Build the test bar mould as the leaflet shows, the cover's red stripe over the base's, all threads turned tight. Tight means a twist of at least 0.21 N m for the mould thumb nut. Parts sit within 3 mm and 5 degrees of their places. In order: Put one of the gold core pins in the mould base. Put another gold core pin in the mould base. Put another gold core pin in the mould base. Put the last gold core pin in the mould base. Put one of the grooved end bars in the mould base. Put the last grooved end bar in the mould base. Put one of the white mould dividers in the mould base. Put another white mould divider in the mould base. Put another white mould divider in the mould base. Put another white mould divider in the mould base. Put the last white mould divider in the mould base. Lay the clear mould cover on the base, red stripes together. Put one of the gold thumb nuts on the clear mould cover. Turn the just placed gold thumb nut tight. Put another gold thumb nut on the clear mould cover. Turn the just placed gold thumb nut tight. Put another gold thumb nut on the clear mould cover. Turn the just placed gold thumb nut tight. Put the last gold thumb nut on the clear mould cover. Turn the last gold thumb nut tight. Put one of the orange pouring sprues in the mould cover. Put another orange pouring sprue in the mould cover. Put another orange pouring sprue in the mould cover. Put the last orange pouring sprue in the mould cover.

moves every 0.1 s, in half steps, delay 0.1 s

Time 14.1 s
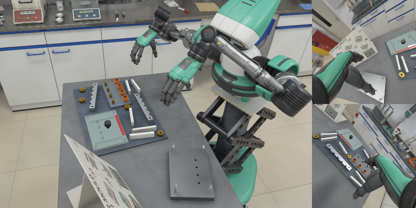C538 R493662543500600500421500439096t515488623i521606624m504606625r487607622l472604602e520662628 L523639440500600500579500561096t515512623i521394624m504394625r487393622l472396602e612628422

hold
B499498495
B497491482
B494483464
B492475448
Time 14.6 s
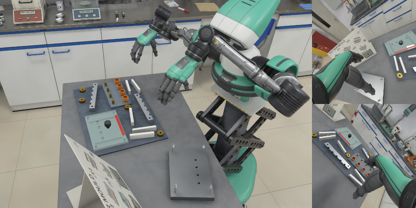C538 R493662551500600501418501443096t515488623i521606624m504606625r487607622l472604602e523662636 L517640446500600500582500557096t515512623i521394624m504394625r487393622l472396602e605628425

B490470436
L499498506 B488468431
B488469431
B489472438
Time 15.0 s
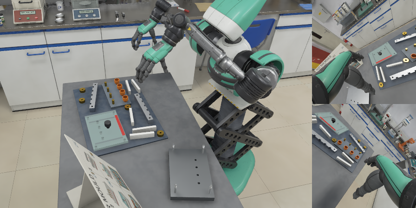C538 R492663588501600500409501459096t515488623i521606624m504606625r487607622l472604602e538662664 L497640481501600499591500541096t515512623i521394624m504394625r487393622l472396602e580628442

B492477450
B495484467
B498492483
B500493486
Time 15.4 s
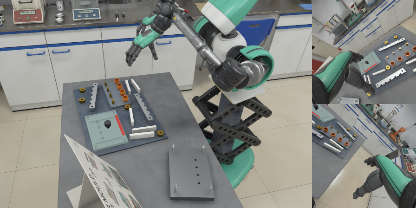C538 R496663608500600499405500468096t515488623i521606624m504606625r487607622l472604602e549662678 L490639501500600499595500531096t515512623i521394624m504394625r487393622l472396602e568628454

B500488474
B500478456
B500472442
B500467434
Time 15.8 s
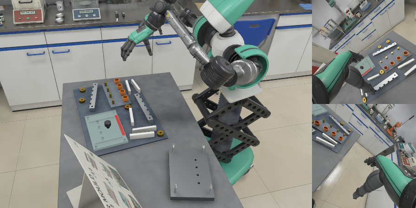C538 R499662627500600500402500479096t515488623i521606624m504606625r487607622l472604602e560662692 L481639520500600500598500521096t515512623i521394624m504394625r487393622l472396602e554628466

R500500504 B500466430
B500468433
B500473442
B500479456
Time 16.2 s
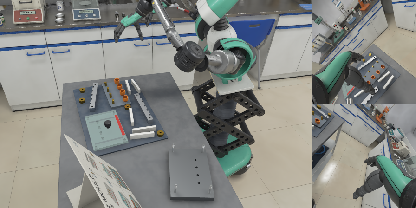C538 R507662657500600499400500495096t515488623i521606624m504606625r487607622l472604602e576662708 L472639555500600499600500504096t515512623i521394624m504394625r487393622l472396602e537628485

B500486473
hold
hold
hold
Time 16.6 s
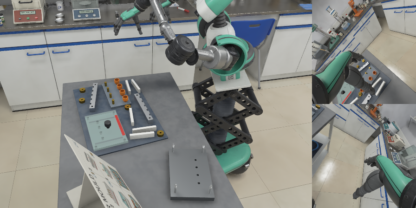C538 R513662668500600499400500502096t515488623i521606624m504606625r487607622l472604602e586662716 L471639568500600499600500498096t515512623i521394624m504394625r487393622l472396602e529628498

hold
hold
hold
Lr500501500
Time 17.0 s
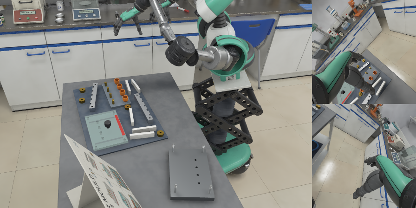C538 R512662668500600500400500502096t515488623i521606624m504606625r487607622l472604602e586662716 L471639568500600499600500498096t515512623i521394624m504394625r487393622l472396602e529628498

Li501500500m501500500r500518501l500506503
Li502500500r501548490l503533506
Li502500500m502500500r502561461l507559489
Lr502541450l507555460
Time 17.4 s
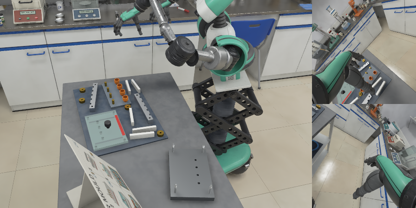C538 R512662667500600500400500502096t515488623i521606624m504606625r487607622l472604602e586662716 L471639568500600499600500498096t515512623i523395624m505394625r488445607l476434606e529628498

Lr501515460l502527456
Lr501502482l501504473
Ll500499492
Lt500498501i500505501m500502500r500500498l501500496
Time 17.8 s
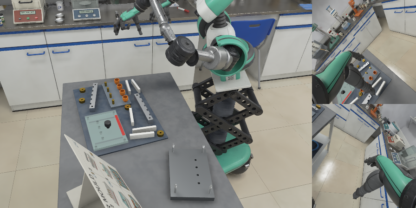C538 R512662667500600500400500502096t515488623i521606624m504606625r487607622l472604602e586662716 L471639568500600499600500498096t515512623i523394624m506394625r490460567l478461563e529628498

L495506496t500493501i500511501m500508500
L488514493499502502500t500489501i501514501m500512500
L480526487t500487501i501512500m500512500
L476536485501504503500t500488500i500511500m500512500
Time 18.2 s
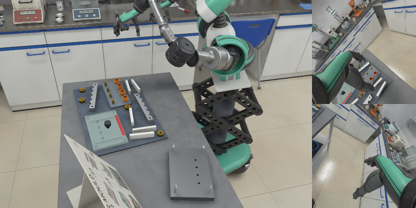C538 R512662667500600500400500502096t515488623i521606624m504606625r487607622l472604602e586662716 L468642566499600499600501497078t515501624i524410626m506406625r490460566l479461560e529630497

L467550481501504503500t500488500i500511500m500512500
L460564476500506504500t500488500i500511500m500512500
L455576474500506504500t500488500i500512500m500512500
L453582473500506504500t500490500i500512500m500512500e506540476
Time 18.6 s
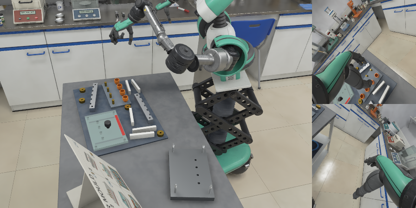C538 R512662667500600500400500502096t515488623i521606624m504606625r487607622l472604602e586662716 L461654562497600499600503493048t515486625i524424626m506421625r490460566l479461560e529637493

L451584472500506504500t500491500i500506500m500512500e507536479
L452586471500506504500t500491500i500505500m500505500
L454588471502506505500t500497500m500504500
L454588471502506505500t500496500
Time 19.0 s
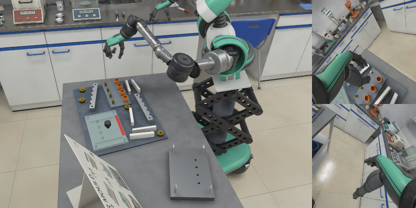C538 R512662667500600500400500502096t515488623i521606624m504606625r487607622l472604602e586662716 L451672557495600500599505489028t515476625i524433626m506431625r490460566l479461560e530645489

L455584474502506505500t500496499i500503499m500504499r500500499l500499499
L456582475500504504500t500498500i500500499m500501500
L464570478500504504500i500499500e502524496
L472558484500504504500
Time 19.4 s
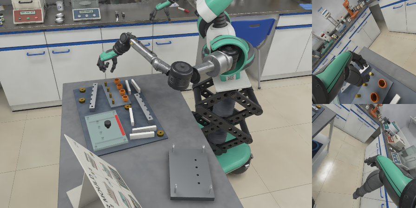C538 R512662667500600500400500502096t515488623i521606624m504606625r487607622l472604602e586662716 L442688552492600501599508485024t515473624i524434625m506434625r490460566l479461559e530652488

L482544490m500499500r500500501
L491536496
L498520499
hold
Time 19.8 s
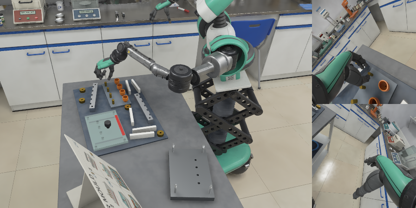C538 R512662667500600500400500502096t515488623i521606624m504606625r487607622l472604602e586662716 L439696551491600501598509484025t515473625i524433625m506433625r490460566l479461559e530655488

hold
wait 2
L503516499
L503530497
L503534497
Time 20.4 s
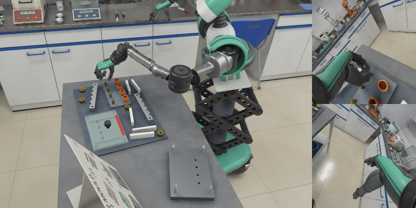C538 R512662667500600500400500502096t515488623i521606624m504606625r487607622l472604602e586662716 L439698551491600501598509484025t515473625i524433625m506433625r490460566l479461559e530656488

L500526500
L500520500
L500514500
hold
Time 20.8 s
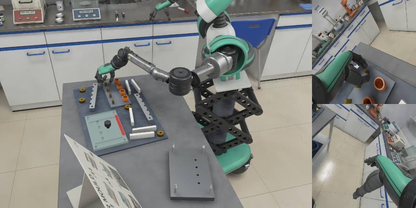C538 R512662667500600500400500502096t515488623i521606624m504606625r487607622l472604602e586662716 L439703550491600501598509484025t515473625i524433625m506433625r490460566l479461559e530658488

hold
hold
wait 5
Lt500494500i500505500m500505500
hold
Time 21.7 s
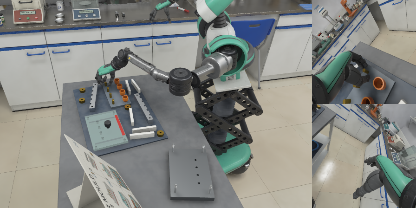C538 R512662667500600500400500502096t515488623i521606624m504606625r487607622l472604602e586662716 L439704550491600501598509484023t515472625i524434626m506434625r490460566l479461559e530658488

Lt500494500i500505500m500505500
Lt500495500i500505500m500505500
Lt500495500i500505500m500505500
Lt500495500i500506500m500505500
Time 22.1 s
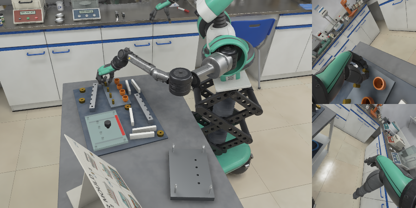C538 R512662667500600500400500502096t515488623i521606624m504606625r487607622l472604602e586662716 L439704550491600501598509484010t515466625i524440626m506440625r490460566l479461559e530658488

Lt500495500i500506500m500505500
Lt499500500i500506500m500501500
Lt500494498i499502499m500503499
Lt501486495i498505498m500506497r500500498l500500498
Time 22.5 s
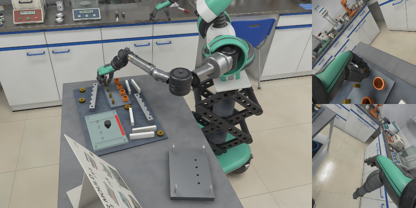C538 R512662667500600500400500502096t515488623i521606624m504606625r487607622l472604602e586662716 L439703550491600501598509484004t515464625i524446626m506443626r490460566l479461559e530658488

Lt502479492i498507496m499509495r500500497
Lt502482493r500500497l501500497
L499498502t502482494m500510496r500500497
Lm500510495r500500497l501499498
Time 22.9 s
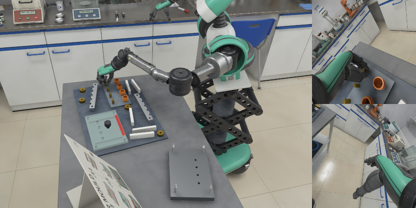C538 R512662667500600500400500502096t515488623i521606624m504606625r487607622l472604602e586662716 L440704550491600501598509484001t516461624i524447625m506443626r490460563l479460556e530658488

L500498500i498506498r500500497l500500498
hold
Lt501481492i498508497m500512494r500499497l500500498
Ll502501501
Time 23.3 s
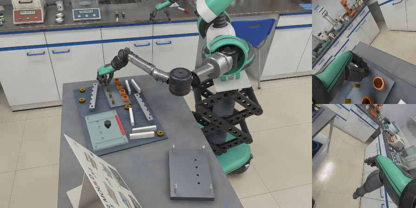C538 R512662667500600500400500502096t515488623i521606624m504606625r487607622l472604602e586662716 L440703550491600501598509484000t516460624i524447625m506443626r490460560l479460554e530658488

Lm500510495
Lr500500499
Ll501501502
hold
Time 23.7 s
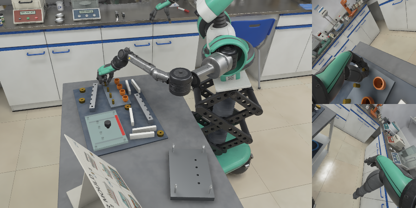C538 R512662667500600500400500502096t515488623i521606624m504606625r487607622l472604602e586662716 L440703550491600501598509484000t516460624i524447625m506443626r490460558l480462556e530658488

Lm499511494l501501502
hold
hold
hold
hold
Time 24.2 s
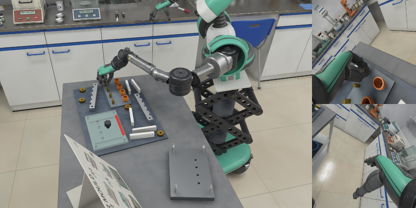C538 R512662667500600500400500502096t515488623i521606624m504606625r487607622l472604602e586662716 L440703550491600501598509484000t516460624i524447625m506443626r490460558l480463557e530658488

L500480500
L503460497
L518446479
L538450457499502502500e538478457
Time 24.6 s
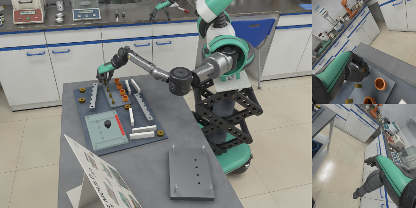C538 R512662667500600500400500502096t515488623i521606624m504606625r487607622l472604602e586662716 L440699550491600501598509484000t516460624i524447625m505443626r490460558l480463557e531656486

L556458435e558480440
L568468423e574486434
L574478414500502500500
L576480413
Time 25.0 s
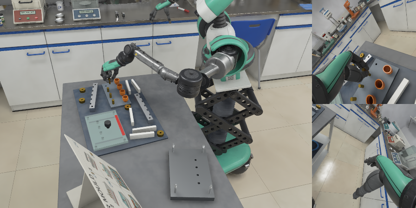C538 R512662667500600500400500502096t515488623i521606624m504606625r487607622l472604602e586662716 L451691537489599501598511483000t516460624i524447625m505443626r490460558l480463557e546653473

L576488413500504500500
L576490413
L576492413500502500500
L576494413500502500500
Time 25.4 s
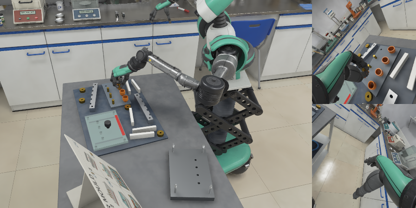C538 R512662667500600500400500502096t515488623i521606624m504606625r487607622l472604602e586662716 L466688519488599501598512482000t516460624i524447625m505443626r490460558l480463557e566653463

L577494411
L577496411500502500500
L577498411500502500500
L577498411500504500500e611500506
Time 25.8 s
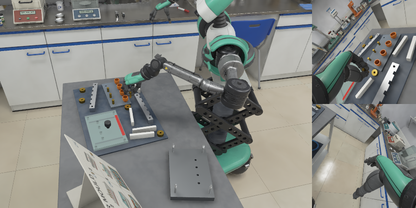C538 R512662667500600500400500502096t515488623i521606624m504606625r487607622l472604602e586662716 L479687504487599501597513481000t516460624i524447625m505443626r490460558l480463557e584652460

L577498411e603508514
L576500413500502500500
L576502413499502502500
L576502413
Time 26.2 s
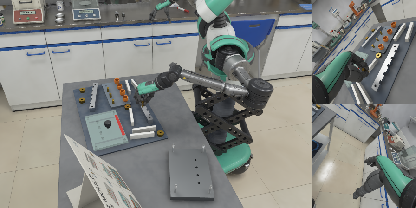C538 R512662667500600500400500502096t515488623i521606624m504606625r487607622l472604602e586662716 L496687484487599501597513479000t516460624i524447625m505443626r490460558l480463557e610653463

L575502410498502499500
L575504412498502499500e559520530
L576504413500502500500e553526529
L576506413500502500500
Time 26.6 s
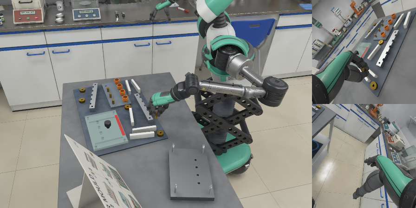C538 R512662667500600500400500502096t515488623i521606624m504606625r487607622l472604602e586662716 L511688466485599501596514477000t516460624i524447625m505443626r490460558l480463557e624657469

L576506413500502500500
L576510413500502500500
L576508413500502500500
L574510414500502500500
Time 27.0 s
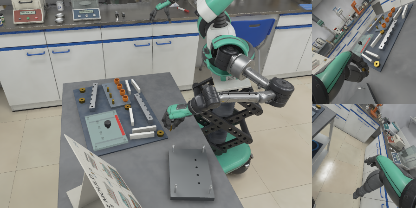C538 R513662667500600500400500502096t515488623i521606624m504606625r487607622l472604602e586662716 L525689450485599501596515476000t516460624i524447625m505443626r490460558l480463557e630659473

L574512414500502500500
L572516418499502502500
L563518429
L550520445498502499500
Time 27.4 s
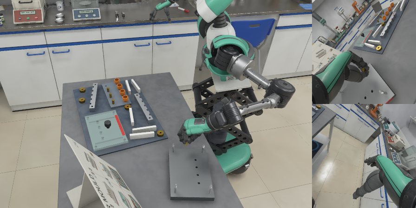C538 R512662667500600500400500502096t515488623i521606624m504606625r487607622l472604602e586662716 L541692431483599502595517474000t516460624i524447625m505443626r490460558l480463557e632662475

L530524465
L517526481
L505518493
L503508499
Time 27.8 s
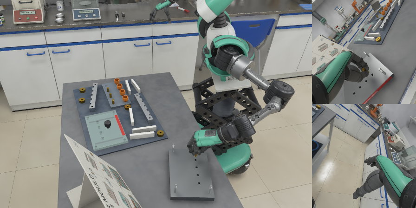C538 R512662667500600500400500502096t515488623i521606624m504606625r487607622l472604602e586662716 L547697424484599501595516473000t516460624i524447625m505443626r490460558l480463557e632663475

hold
hold
hold
L497516497501500498500
L497530492e490510493
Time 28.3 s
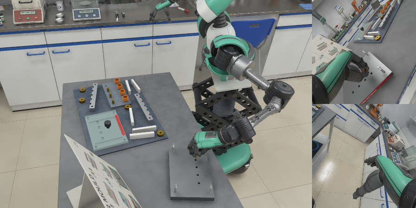C538 R512662667500600500400500502096t515488623i521606624m504606625r487607622l472604602e586662716 L547698424484599501595516473000t516460624i524447625m505443626r490460558l480463557e631663475

L496528494e493514497
L499514497
L500512500
L500514500
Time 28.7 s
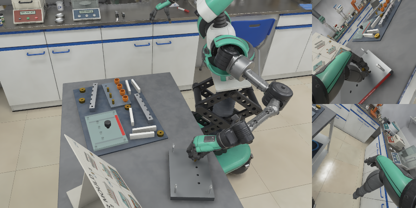C538 R513662667500600500400500502096t515488623i521606624m504606625r487607622l472604602e586662716 L546702423484599501595516474000t516459624i524448625m505442625r490460558l480463557e630665474

L500514500
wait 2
L498506499
L498500499
hold
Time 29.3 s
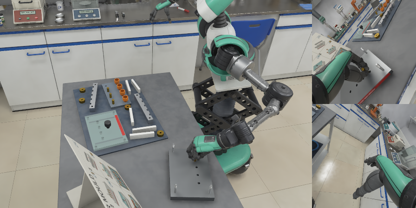C538 R513662667500600500400500502096t515488623i521606624m504606625r487607622l472604602e586662716 L546702423484599501595516473000t516459623i524449624m505442625r490460558l480463557e630665474

L497502501
L497504501
L497506501
L500510500
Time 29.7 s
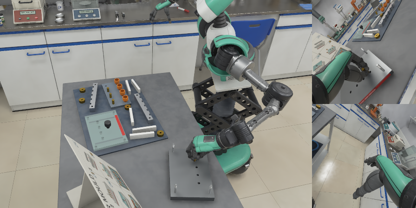C538 R513662667500600500400500502096t515488623i521606624m504606625r487607622l472604602e586662716 L546702424484599501595516474000t516459623i524449624m505442625r490460558l480463557e630665474

L500514500
hold
hold
hold
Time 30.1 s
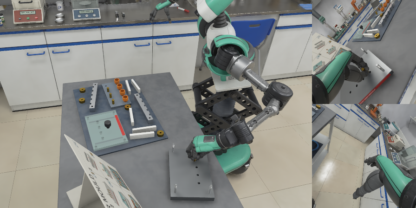C538 R513662668500600500400500502096t515488623i521606624m504606625r487607622l472604602e586662716 L546702424484599501595516474000t516458623i524449624m505442625r490460558l480463557e630665474

L498506499
L500500500
L503500499
L505502498
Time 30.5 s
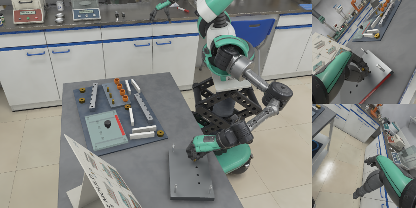C538 R512662667500600500400500502096t515488623i521606624m504606625r487607622l472604602e586662716 L546702423484599501595516473000t516458623i524449624m505442625r490460558l480463557e630665474

L505504498
L503506499
L503510499
L503514499
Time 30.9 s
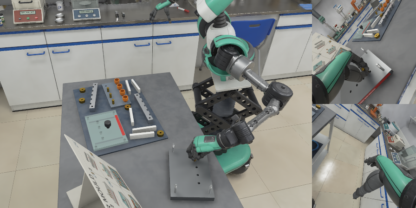C538 R513662667500600500400500502096t515488623i521606624m504606625r487607622l472604602e586662716 L546702423484599501595516473000t516458623i524449624m505442625r490460558l480463557e630665474

hold
hold
L501512498
hold
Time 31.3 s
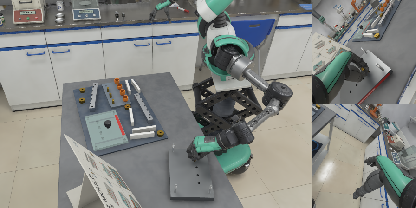C538 R513662668500600500400500502096t515488623i521606624m504606625r487607622l472604602e586662716 L546702423484599501595516473000t516458623i524449624m505441625r490460558l480463557e631665475

hold
L503506499
L501500498
L499500497
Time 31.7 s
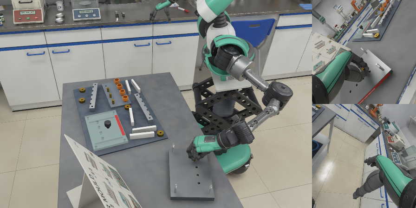C538 R513662667500600500400500502096t515488623i521606624m504606625r487607622l472604602e586662716 L546702423484599501595516473000t516458623i524449624m505441626r490460558l480463557e631665475

L496500498
L498502499
L498506499
L498510499
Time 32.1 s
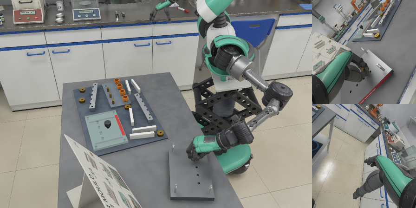C538 R513662667500600500400500502096t515488623i521606624m504606625r487607622l472604602e586662716 L546702423484599501595516473000t516458623i524449624m505441626r490460558l480463557e630665474

L500512500
L500512500
hold
L499512497
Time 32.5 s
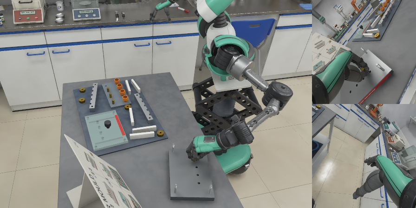C538 R513662667500600500400500502096t515488623i521606624m504606625r487607622l472604602e586662716 L546702423484599501595516473000t516458623i524449624m505441625r490460558l480463557e630665474

hold
hold
L499506497
L501500498
L502498501
